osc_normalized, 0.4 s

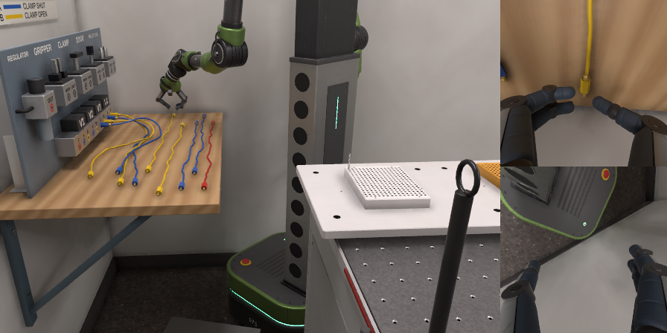R 5 -217 624, 37 16 -92, 78 48 40, 126, tips 0 -75 146, 12 74 147, -12 74 147. L 561 177 891, 19 -17 -97, 67 74 0, 22, tips 0 20 130, 12 -19 130, -12 -19 131. Base. Camera -998 1221 1346, 67 -65 -37, -70 -71 -1

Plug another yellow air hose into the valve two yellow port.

[0.000, 0.000, 0.000, 0.000, 0.000, 0.000, -1.00, 0.000, 0.000, 0.000, 0.000, 0.000, 0.000, 0.000, 0.000, 0.000, 0.005, 0.005, -0.165, 0.000, 0.001, 0.013, 0.64, 0.000, 0.000, 0.000, 0.000, 0.000, 0.000, 0.000, 0.000, 0.000, 0.000, 0.000, 0.000]
